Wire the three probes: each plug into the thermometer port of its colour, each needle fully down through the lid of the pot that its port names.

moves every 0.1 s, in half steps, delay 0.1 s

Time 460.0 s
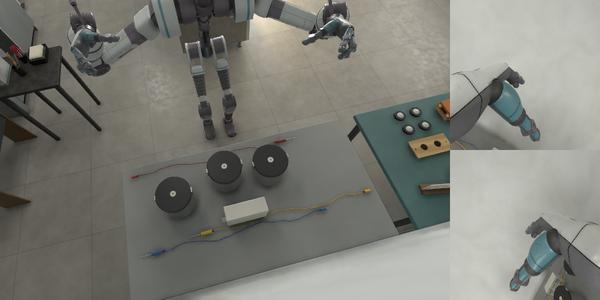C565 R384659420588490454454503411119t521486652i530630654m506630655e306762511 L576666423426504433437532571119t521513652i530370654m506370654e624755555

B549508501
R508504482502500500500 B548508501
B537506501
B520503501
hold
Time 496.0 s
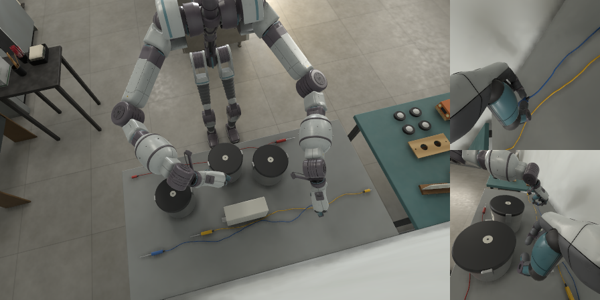C565 R477780345506595531598501478011t524536633i526581636m508555593e372749412 L599816318536593501494501600001t523459633i527432636m509444578e594757457

R394478521486528511500 L437468514515540495500t502490496i502510495
R386492523486530511500 L437468514515538495500t502489495i502511494
R386498523486530511500e392470570 L439470513515538495500t502488495i502512493
R386506523486530511500e396466576 L440470515515538495500t502487494
R386508523486530513500 L438472516513538495500
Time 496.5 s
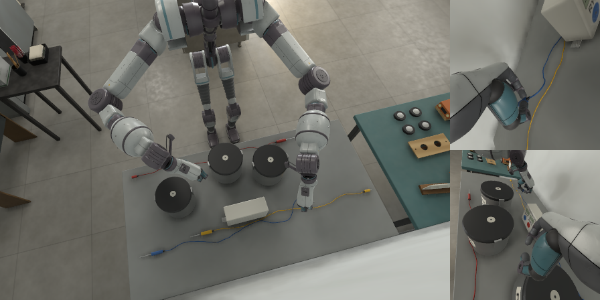C565 R448775350502598517588506453011t524536633i526581636m508555593e346742426 L583807322543590498530487594000t523459633i528432636m509444578e597753456

R386512523486530513500 L438476517513538495500i502513492
R388514522486530513500 L439476519515538495500
R388518520486530513500 L437476522515538495500
R388522522486530513500 L437480522515538493500
R388526522484530512500 L437480522515538493500
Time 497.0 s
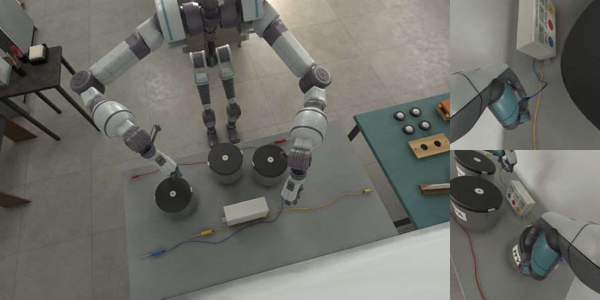C565 R420779355494600506571508430011t524536633i526581636m508555593e324733446 L567801327547588494558475577000t523458633i527432636m509444578e596749454

R390526522484530512500 L437480522515538495500e490478482
R390532522485530514500 L437480522515538495500
R392534521486530513500 L437482522513538495500
R396540520486530513500 L433488521513536495500
R396544520485530514500 L429496520513532495500
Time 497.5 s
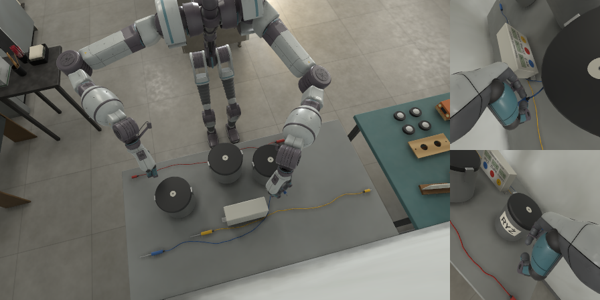C565 R392786360484599496549504413011t524536633i526581636m508555593e310722467 L552796332549586487578464551000t523458633i527432636m509444578e594745450

R400550520485530514500 L422504517511528496500
R402556519485530514500 L419512515511526496500t502489495i502511493
R410564518488526511500 L419520513509522496500t502493497i502508495
R419570515490522510500 L422524511507520496500t502494498i502507496
R435568512493514508500 L432532509505516497500i501507496e465506481
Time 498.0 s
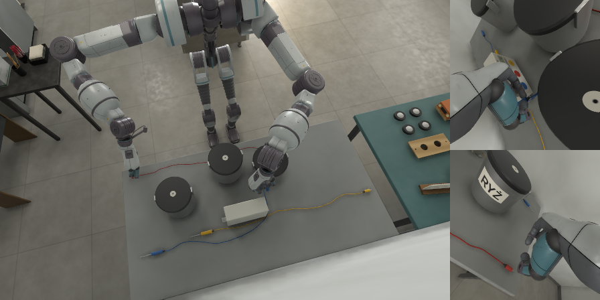C565 R367800364473596490526497404011t524536633i526581636m508555593e305712479 L532798336549586483586457528000t523459633i528432636m509444578e586745445

R453560508495508505500 L446540506505512497500
R470540504 L458550503504506499500
R484528503 L469558500
R494510501 L477560499
L483556498
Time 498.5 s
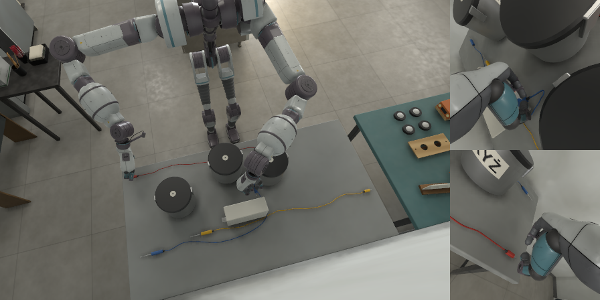C565 R358812365469594488521495402011t524536633i526581636m508555593e304712480 L520810337549585483587455521001t523459633i527432636m509444578e578749441

L487546499
L492538500
L498524500
L500514500
hold
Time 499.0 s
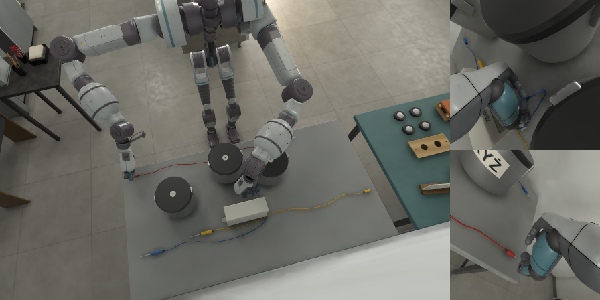C565 R358812365469594488521495402011t524536633i526581636m508555593e304712480 L518820337549585483587455521001t523459633i527432636m509444578e574754441

hold
hold
R500502500
hold
R500502502
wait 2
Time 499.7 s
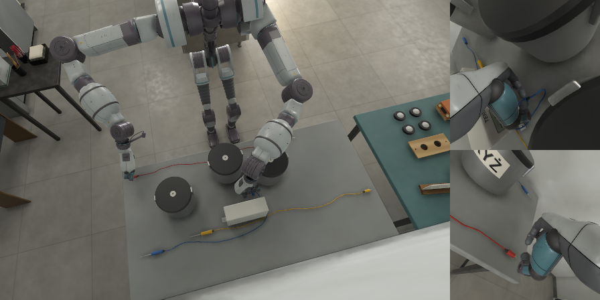C565 R358812365469594488521495402011t524536633i526581636m508555593e304712480 L518820337549586482587455521001t523459633i527432636m509444578e574755442

hold
L501504496
L502506491500498500500
L503508485502496500500
L502508481502494500500
L502508481
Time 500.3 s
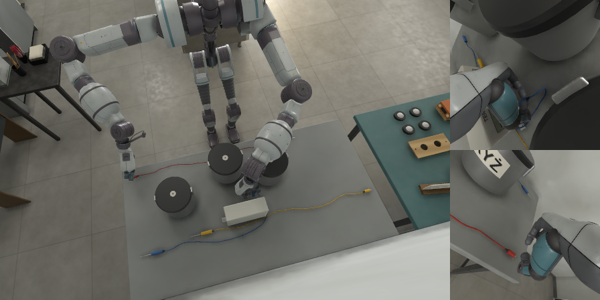C565 R358812366469594488521495402011t524536633i526581636m508555593e304712480 L519821335549586484586455522001t523459633i527432636m509444578e573755441

L502506483500498500500
L505502485
L503498487
L502498491
L501500494
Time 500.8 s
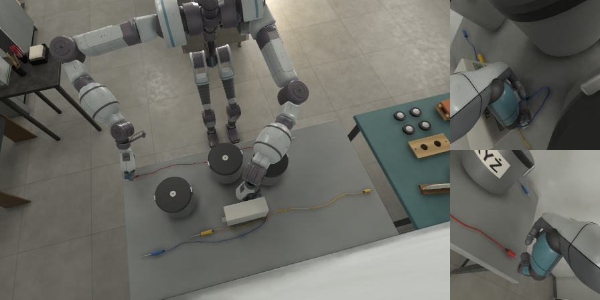C565 R358812366469594488521495402011t524536633i526581636m508555593e304712480 L520822331549586485586455523001t523459633i527432636m509444578e569754439

hold
Lt500493497
Lt500492496i502508495
Lt500491496i502509495
Lt500489495i502511494
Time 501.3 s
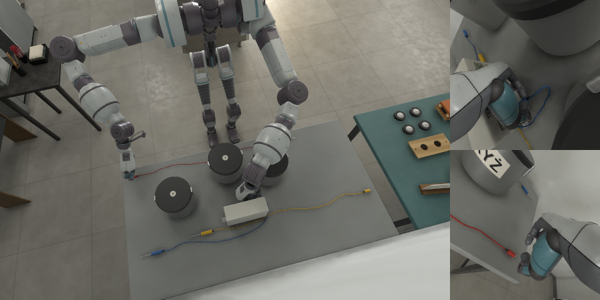C565 R358812366469594488521495402011t524536633i526581636m508555593e304712480 L519822331549586485586455523001t524459633i527432636m509444578e568754438

Lt500488495i502512493
Lt501487494
L500500498i503513492
hold
hold
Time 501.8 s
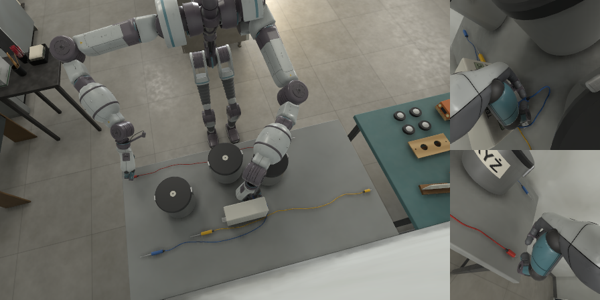C565 R358812366469594488521495402011t524536633i526581636m508555593e304712480 L520822331549586485586455524000t524459633i529432636m509444578e568754438

Li498510494
Lt501485493i498511493
L498502498t502479489i500517488m500500501
L499500496i501518487
L498502492t503477488i499519487
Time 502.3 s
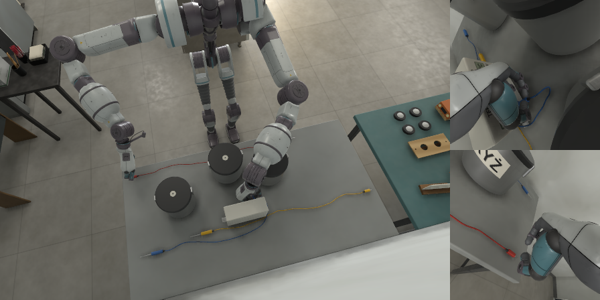C565 R358812366469594488521495402011t524536633i526581636m508555593e304712480 L520822330550586485586455524000t524459633i533434636m509444578e568754438

L501500487
L501500487i504520486m500500499
L500500492
L500500492
hold
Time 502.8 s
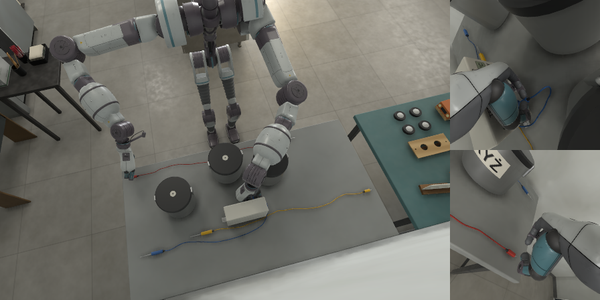C565 R358812366469594488521495402011t524536633i526581636m508555593e304712480 L520822329549586485586455524000t523459634i528433636m509444579e567754438

hold
L501502496t502479489i503518488
L502502498498502500500t501491496i501508496
L502504502494504499500t500501500i499500500
L505506503487510497500i500499500
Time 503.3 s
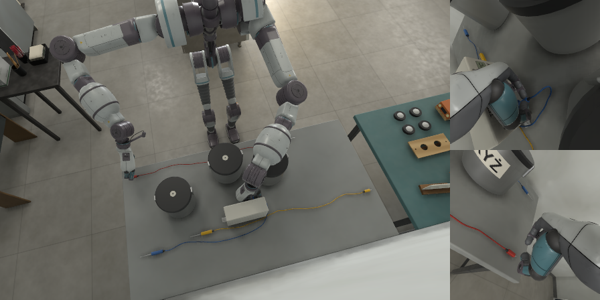C565 R358812366469594488521495402011t524536633i526581636m508555593e304712480 L520822329549586484586455523000t524459634i528433636m509444578e567754438

L507508505480514494500t500501500e544508523
L508508507476516495500t500501500i500498500e549510528
L510508508478514494500t500503500i500497500
L507506505485512497500t500506500i499493499m500501503
L503504503491506498500t500506500i498489499m500502508
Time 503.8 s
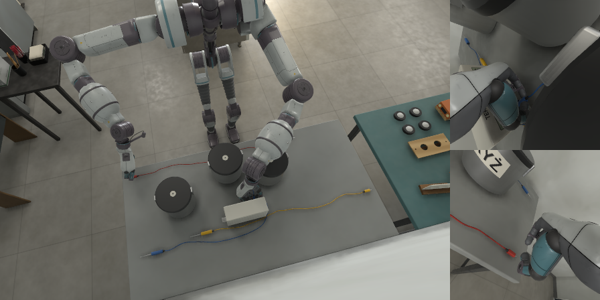C565 R358812366469594488521495402011t524536633i526581636m508555593e304712481 L521823329550580466586455522004t524461634i528430637m509444578e576756443

Lt500502500i498491499m500502509
Lt500498500i499497500m500501509
Li500501500m500500506
Lt500497500m500499504
Lt501497500i501503500m500499503
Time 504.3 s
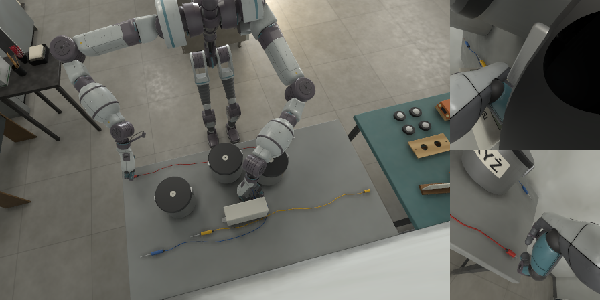C565 R358812366469594488521495402011t524536633i526581636m508555593e304712480 L521823330550578462587455521010t523464634i526420636m509446590e578757445

Lt501496500i501505500
Li501505500
L501500494t500497500i500505500
L501500487t500497500i500505500
L503498485t500496499i500505500
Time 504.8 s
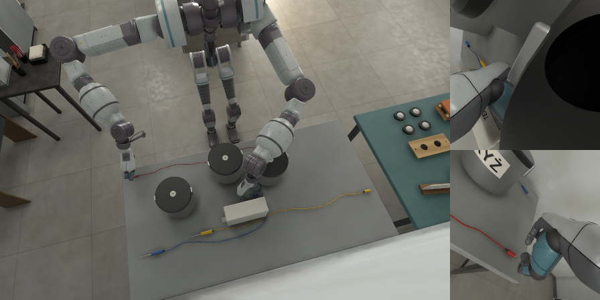C565 R358812366469594488521495402011t524536633i526581636m508555593e304712480 L521823329550578462587455521003t524460634i527427636m509446593e578757445

L503498485t500500499i500501499
L505498485t501492495i502508495m500500498
L503500487t502484491i504515490m500501496
Lt502478488i504520487
R500500498 Lm500500496
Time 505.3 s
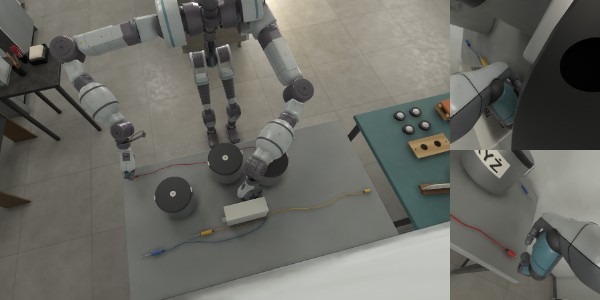C565 R358812366469594488521495402011t524536633i526581636m508555593e304712481 L522823327550578461587454520000t525457632i532431635m508445592e576756443

Lt503479490i496518489m501500496
Li501519488m500500496
Lm500500496
Lm500500496
Lt503484493i502515491
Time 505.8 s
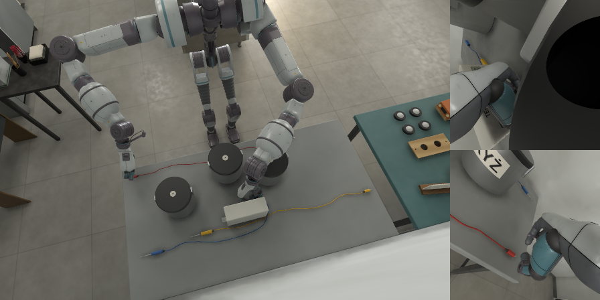C565 R358811366469594488521495402011t524536633i526581636m508555593e304712481 L522823327550578461587454521000t524456631i528431634m508445586e576756443

Lt501494498i501506497m500500501
L503498493t500501500i500501500m500500502
L501500496i499500500m500500502
L500500500i499500500
L499500504t500500499i500500499m500500501
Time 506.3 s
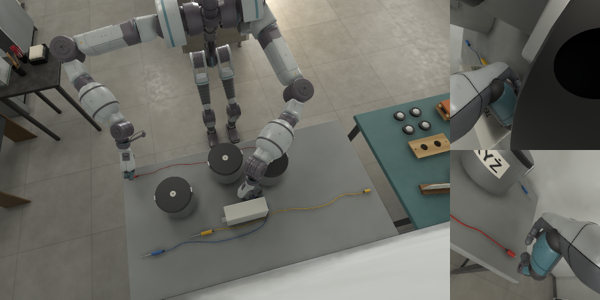C565 R358812366469594488521495402011t524536633i526581636m508555593e304712481 L522823327550577461587455521000t524458632i528430635m508446585e576756443

L498500509t500502499i500498499m500500501
L499500513t500504500i500497499
L497500515i500497499
L499500513t500502501i500497500m500500501
R500500500 L498500509t500500501i499497501m500500504
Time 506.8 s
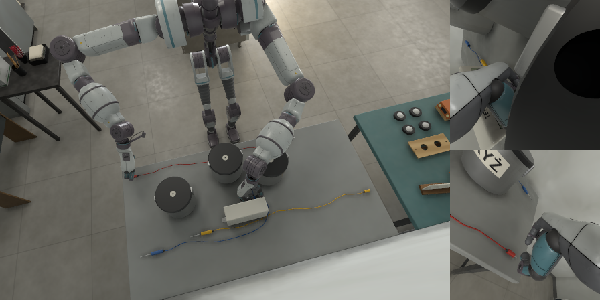C565 R358812366469594488521495402011t524536633i526581636m508555593e304712480 L522823328550578462587455521004t523461631i528427634m508446586e578757444

Lt501499501i499497501m500500505
Lt501499501i499498501m500500504
Lm500500503
hold
L500500500i499500500
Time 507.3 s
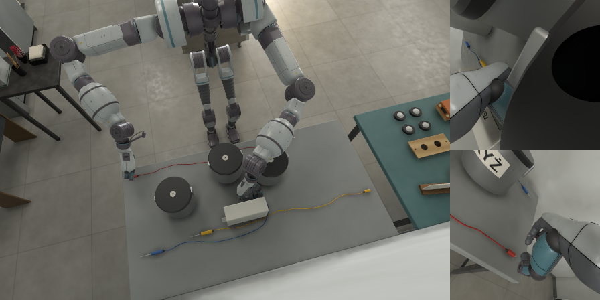C565 R358812366469594488521495402011t524536633i526581636m508555593e304712481 L521823330550578462587455521006t524461633i527423635m508446592e578757445

Lt500497500i500503500
Lt500495500i500505500
hold
Lt500497500i501505500
Lt500502500i500501500
Lt501494497i502508496m500500498
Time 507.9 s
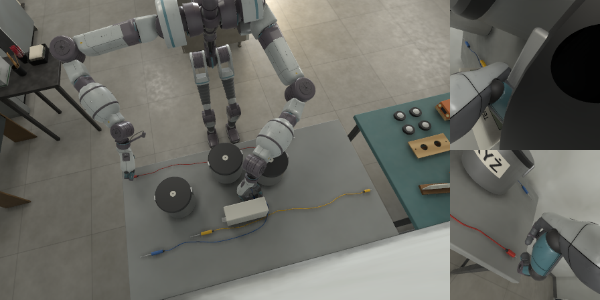C565 R358812366469594488521495402011t524536633i526581636m508555593e304712481 L521823330550578462587455521000t524457633i527428636m508446592e578757445

Lt502484492i503515491m500500496
Lt503478488i504520487
L500500498m500500496
L501498494t503479489i503520488m501500496
L501498487t503481491i503518490m501500496
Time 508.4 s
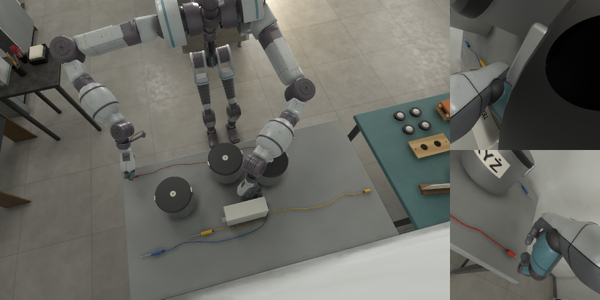C565 R358812366469594488521495402011t524536633i526581636m508555593e304712480 L522823330550578462587455521000t524455631i528430634m508446587e578757445

L502498483i503519489m500500496
L504498479t503480490m500500496
L505498474m500500496
L507498474i503520488m500500497
L507498476500500500500m500499498
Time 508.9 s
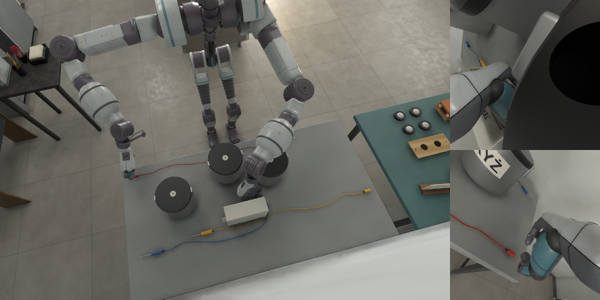C565 R358811366469594488521495402011t524536633i526581636m508555593e304712481 L521823329550578462587455521000t527455630i529430634m509446581e577757444

hold
hold
hold
L506500478
hold
L507502478
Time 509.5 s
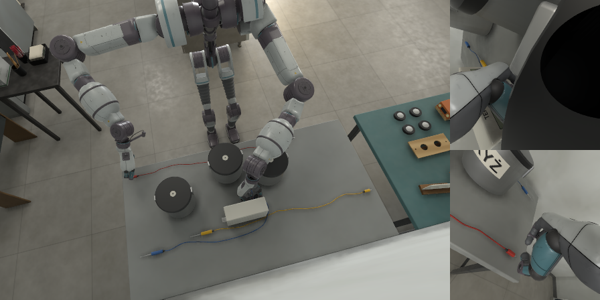C565 R358811366469594488521495402011t524536633i526581636m508555593e304712481 L521823329550578461587455520000t528455630i528430634m509445579e577757444

hold
L509502476
hold
hold
hold
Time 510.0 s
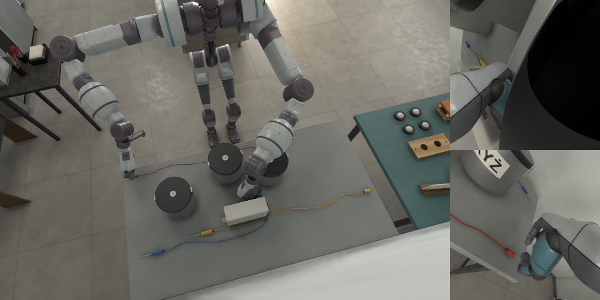C565 R357811366469594488521495402011t524536633i526581636m508555593e304712481 L522824328550578461587455520000t528455630i528430634m509445579e577757444

hold
L508500480
L510500479
L510502481
L510502481
L510502481
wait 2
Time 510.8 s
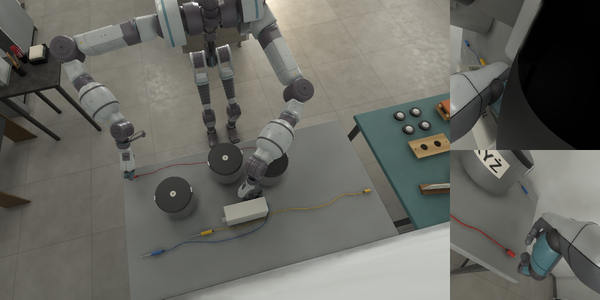C565 R358812366469594488521495402011t524536633i526581636m508555593e304712480 L522824327550578461587455520000t527454630i528430634m509445579e577757444

Ri500499499 L505500487t500490496i502511495
Rt500504498i500495498m500500498 Lt501500500i500501500
Rt500501499i500499499m500500499 L504500491t500501500i499500500
R500504498t500504499i500496499m500500498 L503500495i499500500
R502514498t500499501i500501501m500500501 L500494500t499500499i500500499
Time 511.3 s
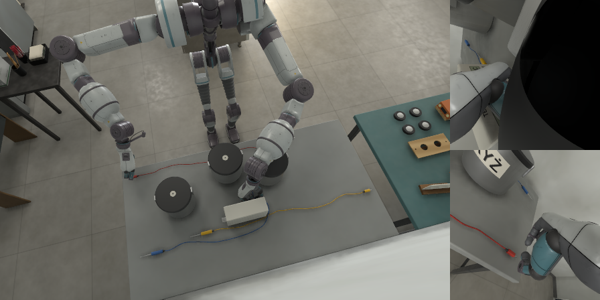C565 R357812366469594488521495402008t524538632i526578634m508555592e304712481 L522824327550578461587455520000t528456631i528429635m509445579e576757444

R502528500 L497486503t499500499i500499499
R504546499500498500500 L491472504502498502500t499504500i500495499m500500501
R502560500500496500500 L487454507504500501500t498509502i499492499m500501507
R502560500 L492434512509500502500t498507503i499492500m500502509e508464490
R500552500500498500500 L498424517511500502500i499496501m500501509e512458489
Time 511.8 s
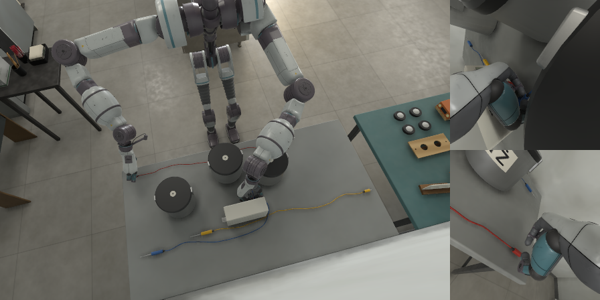C565 R358820365469594488522495403009t524537633i526579635m508555593e305716478 L521819328549578462587455520006t527461631i527423634m509445582e577755443

R502538500 L504414520511500502500t498500501m500500506e517456492
R502530502 L507418523511500502500m500499504e517462494
R500520500 L508430519509500502500i499501500e516468497
R500518502 L504450511507498503500e509476496
Ri499501501 L501478504
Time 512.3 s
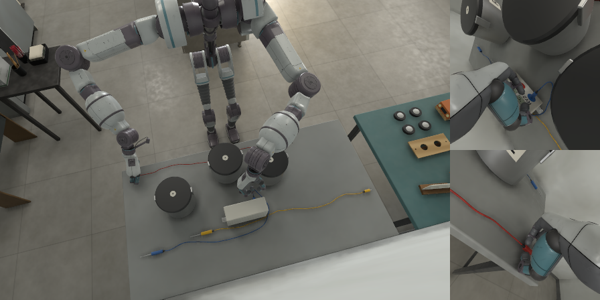C565 R358828365470594488523495403009t524537633i526578634m508555593e306721476 L521801332548581468588455517011t524464633i526419635m509446592e581745442

L500492498m500500501
hold
Rt501500502i500502502
hold
Rt501499502i499502503
R500516500t501501501i500500501
